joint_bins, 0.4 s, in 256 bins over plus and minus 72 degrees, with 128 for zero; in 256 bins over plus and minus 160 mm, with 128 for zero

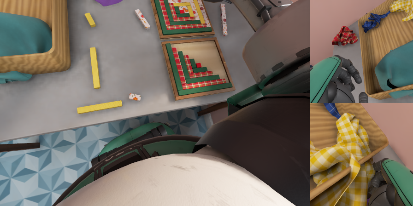R joints 98 16 -84 52 65 -56 31, 756 -78 8, -3 0 -100, 99 17 -3, 9, tips 18 30 107, 18 64 108, 6 43 74, -10 40 66, -22 39 59. L joints 45 82 0 129 78 -89 39, 467 314 192, 0 0 -100, -100 -1 0, 9, tips 18 -30 107, 18 -65 108, 7 -43 74, -10 -41 66, -21 -39 59. Torso joints 134. Base. Head -27 61. Camera 168 -30 355, 18 -23 -96, -44 -89 13

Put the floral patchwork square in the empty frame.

127 128 128 128 127 129 128 3 128 132 128 129 125 128 128 128 128 128 128 128 128 128 128 127 128 129 128 128 128 128 23 128 128 128 128 128 128 128 128 128 128 128 128 128 128 128 128 128 128 128 128 128
